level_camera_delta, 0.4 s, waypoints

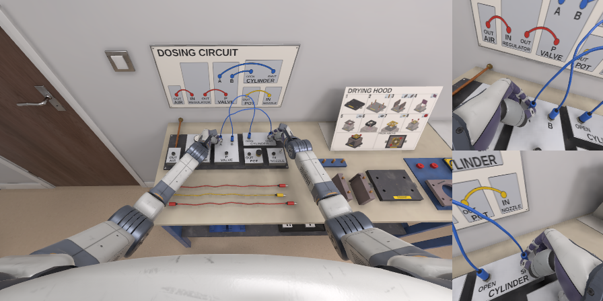R 217 689 580, -56 71 43, 58 -4 82, 1, tips 16 37 124, 17 59 126, 7 45 63, -10 43 56, -22 42 51. L -33 691 558, 63 67 39, 50 3 -86, 0, tips 19 -38 123, 16 -59 125, 7 -45 63, -10 -43 56, -22 -42 51. Base. Head 0 55. Camera 755, 0 82 58, 100 0 0

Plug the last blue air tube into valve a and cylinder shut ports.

R500509498496500499499t504534482i506465481m500500500r500500500l500500500 L503506500497500501500t500469485i507533484m500500499r500500500l501500501 B500500500
